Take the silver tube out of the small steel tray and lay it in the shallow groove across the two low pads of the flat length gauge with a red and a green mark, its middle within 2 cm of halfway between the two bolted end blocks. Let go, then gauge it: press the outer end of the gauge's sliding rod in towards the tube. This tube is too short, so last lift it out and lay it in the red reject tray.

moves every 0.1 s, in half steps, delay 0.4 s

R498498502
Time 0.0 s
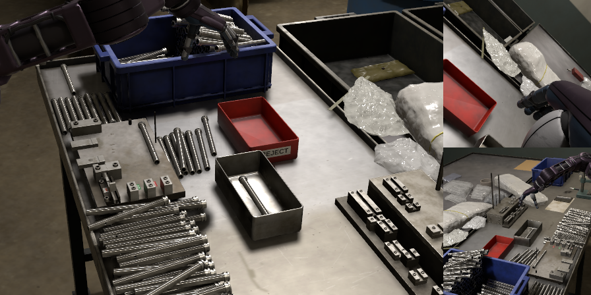C531 R495652598500600500594500533080t513490603i518589604m503590605r489590602l476588586e459601523

hold
Ri501500500r500491501l500498501
Rm501500500r500464495l502480506
Ri502500500m502500500r502447472l505455497
Rr502458456l506449473
Rr502482464l503470461
Rl501491472
Rl500500487
Rt500501500i500499500m500499500r500501496l501500495
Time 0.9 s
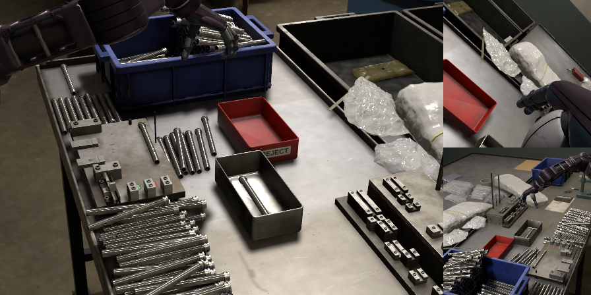C531 R495652598500600500594500533080t513490603i519589604m504590605r490551595l479564591e459601523

R506516490t500512501i500485501m500488500
R522544472t500512501
R538570456t500514501i500488500m500488500r500500499
R546582446t500513500i500489500m500488500
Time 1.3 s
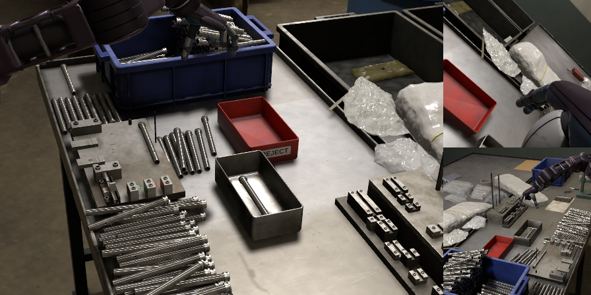C531 R495652598500600500594500533080t513489603i520589604m505590605r491533559l482532553e459601523

R548586444t500511500i500495500m500488500
R546586444t500505500i500495500m500495500
R546586446t500501500i500499500
R548588444t500511499i500493500m500495499r500500499l500500499
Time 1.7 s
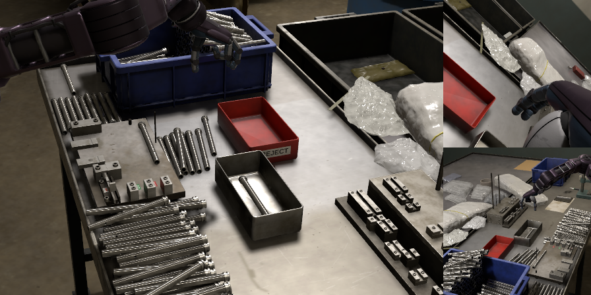C531 R499659593500600500594500533061t513502605i520574605m505577605r492534556l482533550e460606520

R548590444500500498500t500500499i500499500m500499500r500499500l500501500e502544484
R546590446t501513498i499493499m500492499r500500499l500500499
R538582454t500496500i500502500m500501500r500500501l500500501
R532572462
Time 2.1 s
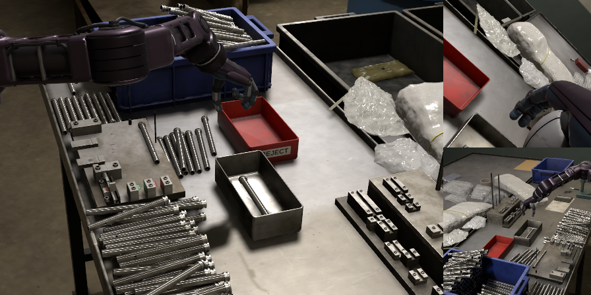C531 R509676582499600500594501533043t513511605i520567605m505568605r492534555l482533550e461617513

R520548476
R508522490498500498500
R500502500
hold
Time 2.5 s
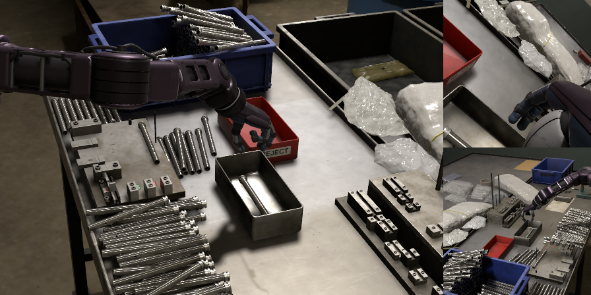C531 R519694571499600500594500533030t513520604i519562605m505563605r492534555l482533550e461626511

hold
hold
hold
R496498502
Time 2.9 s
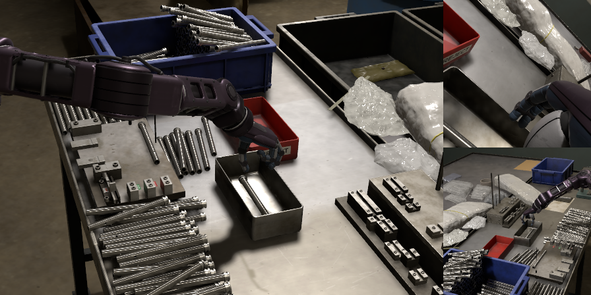C531 R522701568500600500594500533040t513513604i520565605m505566605r492534556l482533550e462629511

R494496504
hold
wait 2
R498526500502500502500t500501500i500499500r500500499
R498554498504500502500t500506500i500497500m500498500l500500499
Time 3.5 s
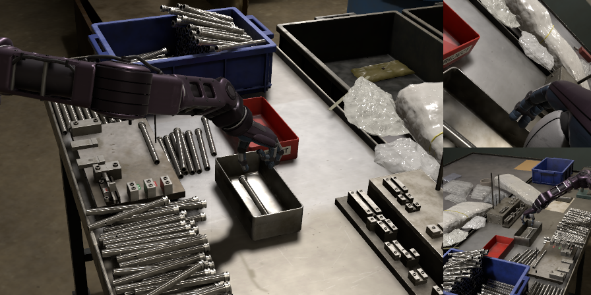C531 R521700568500600500594500533040t513513604i520565605m505566605r492534556l482533550e462629511

R498576498t500505500i500495500m500496500
R498574500t500504500i500495500m500495500
R498564502t500503500i500495500m500496500
R498548502t500501500i500499500
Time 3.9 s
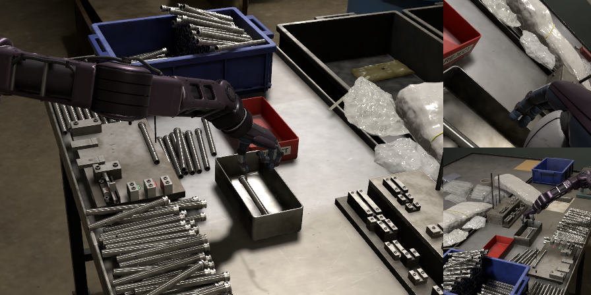C531 R521703568500600500594500533039t513514604i520565605m505566605r492534556l482533550e462630511

R496532502t500506499i500497499m500498499
R498520500t500501500i500499500m500498500l500500501
R498510500t500506499i500496499m500497499l501500500
Rt500499501i500501501m500499501
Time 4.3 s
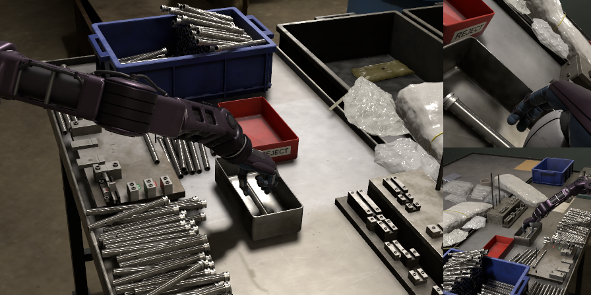C531 R521717568499600501594500533028t513519604i520559605m505561605r492534555l482533550e463638514

Rt500506499i500497500m500498500
Rt500497501i500502501m500500501
Rt500503500i500495500m500496500
Rt500502501i500495500
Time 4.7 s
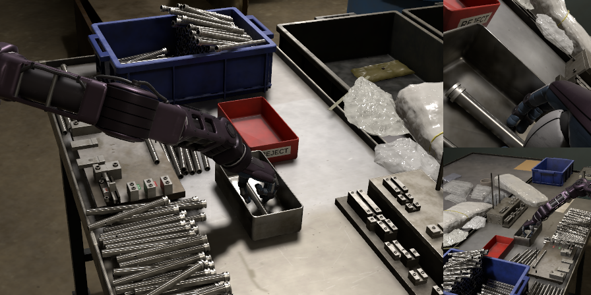C531 R521721568499600501594500533021t513523604i520556605m505558604r492534555l482533550e463642515

Rt500504500i500494500m500495500
Rt500504500i500494500m500496500
Rt500505500i500494500m500496500
Rt500499500i500499499m500495500
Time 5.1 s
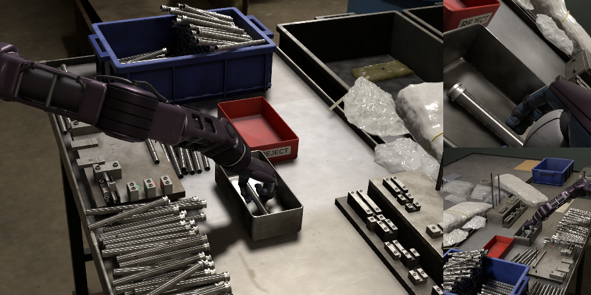C531 R521721568499600501594500533020t513523604i520556606m505557605r492534555l483533550e463642515

Rm500495500
Rt500508498i499494498m500499499
Rt501518494i498490497m500496497r500501498l500500499
Rt502525491i498487496m500493496r500500497l500500498
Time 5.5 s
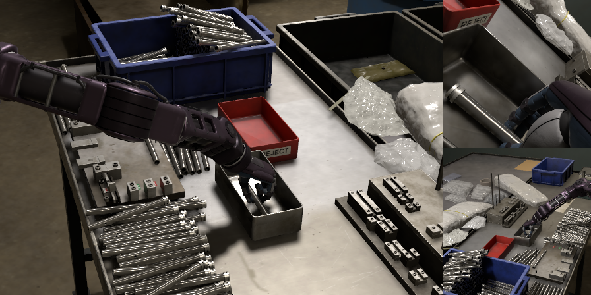C531 R521721568500600501594500533011t513526605i520550606m505551605r492534555l483533550e463642515

Rt503525490i498486495m499491495
Rt503523491r500500498l501500498
Rr500500498l501500498
Ri496488495r500500498
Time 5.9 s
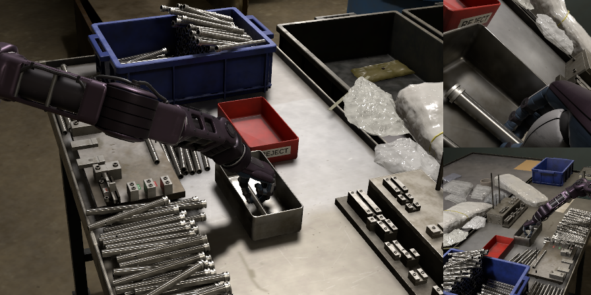C531 R521721568499600501594500533010t513527605i520549606m505550605r492534555l482533549e463642515

Rt505524490r500500498l500500498
hold
R498492500i496488495r500500498l500500498e500490500
R498476500e500474502
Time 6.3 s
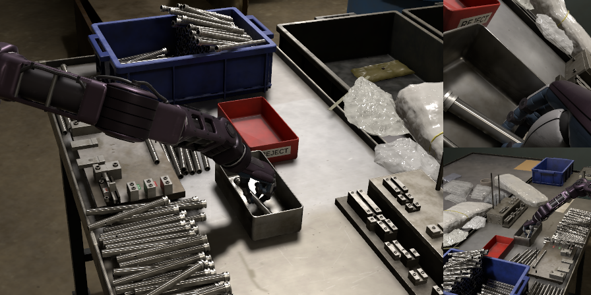C531 R521721568499600501594500533008t511527605i522547605m505550605r492534551l483533546e463642515

R498458502e500456502
R498444502e500446500
R498434502t506523490i496487494m500491496r500501499l500501499e500442496
R498440502e500448496
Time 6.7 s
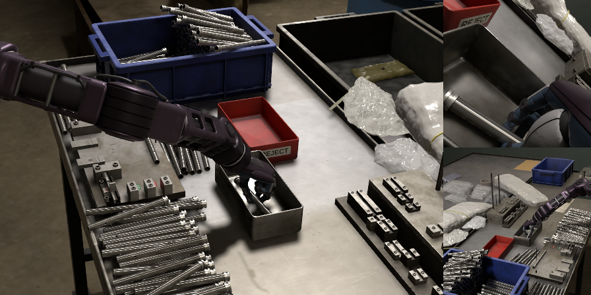C531 R521720568499600501594500533008t512528605i521547606m505550605r492533549l482533544e463641515

R498450500e500454498
R496456500e500456500
R498452502t502523491i498484494m500493497r499501499l500501500e500454500
R498452502e500456500
